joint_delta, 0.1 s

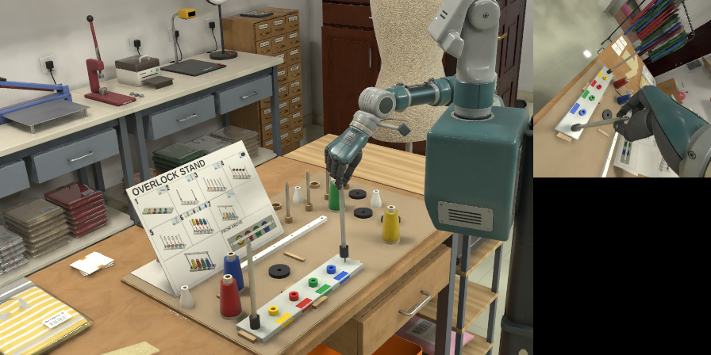R joints 69 80 -67 138 91 -52 -24, 385 -143 258, 23 -1 -97, 25 97 5, 1, tips 16 35 124, 17 56 126, 6 45 63, -10 43 56, -22 42 51. Torso joints 768. Base. Camera -174 1250 941, 44 -80 -40, -89 -46 -6

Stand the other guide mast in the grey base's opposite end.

R500500500500500500500499t502516495i502484494m500500500r500500500l501499500 B500500500
